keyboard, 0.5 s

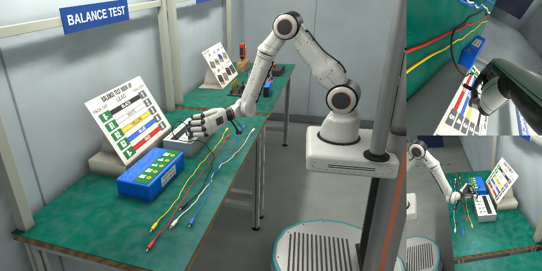R -109 642 1472, -92 22 33, -33 2 -94, 0, tips 23 57 154, 26 77 157, 9 62 98, -14 58 88, -30 56 79. Base. Camera 756, -2 42 91, 100 5 0

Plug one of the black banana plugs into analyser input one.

> d4 f1 thumb 1 3 -2 index 1 -4 -2 middle 0 0 -3 ring -1 1 -3 little -1 1 -2
